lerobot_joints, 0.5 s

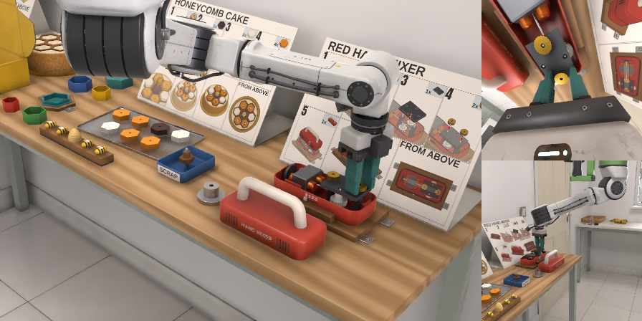R joints -37 70 100 108 112 87 -150, 819 -105 87, 0 -1 -100, 97 -23 0, 32. Torso joints 531. Base. Camera -162 -635 722, 67 57 -48, 66 -75 3
{"j1.pos": -37.4, "j2.pos": 70.1, "j3.pos": 99.7, "j4.pos": 108.2, "j5.pos": 111.7, "j6.pos": 87.2, "j7.pos": -149.5, "grip.pos": 34, "t1.pos": 531.2, "forward.pos": 0.0, "left.pos": 0.0, "turn_left.pos": 0.0}

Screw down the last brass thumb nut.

{"j1.pos": -37.1, "j2.pos": 70.3, "j3.pos": 99.8, "j4.pos": 108.2, "j5.pos": 111.6, "j6.pos": 87.5, "j7.pos": -149.4, "grip.pos": 0, "t1.pos": 531.2, "forward.pos": 0.0, "left.pos": 0.0, "turn_left.pos": 0.0}
